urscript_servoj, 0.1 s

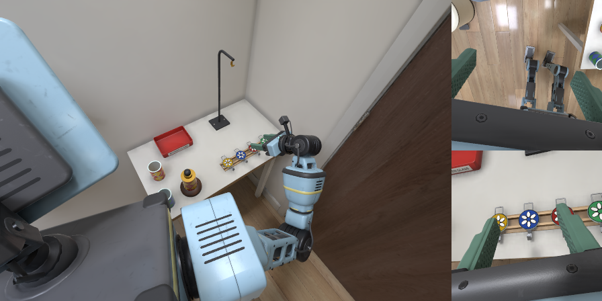R joints 23 42 49 112 -101 90 -29, 431 -534 174, 71 32 -62, 37 -93 -6, 66. L joints 166 35 -100 75 -57 115 -137, 493 252 490, 0 0 -100, 0 -100 0, 110. Torso joints 360. Base. Camera 8 -223 808, 54 -21 -81, -33 -94 2
servoj([0.4033, 0.7289, 0.8563, 1.9465, -1.7610, 1.5712, -0.5009]) # right
rq_move(101) # right
servoj([2.8963, 0.6149, -1.7487, 1.3007, -1.0032, 2.0101, -2.3846]) # left
rq_move(0) # left
set_torso([0.360])
set_base([0.000, 0.000, 0.0000])

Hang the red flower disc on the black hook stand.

servoj([0.4035, 0.6868, 0.8137, 1.8814, -1.8951, 1.4820, -0.5525]) # right
servoj([2.8952, 0.6158, -1.7492, 1.3026, -1.0034, 2.0092, -2.3842]) # left
set_base([0.000, 0.000, 0.0002])
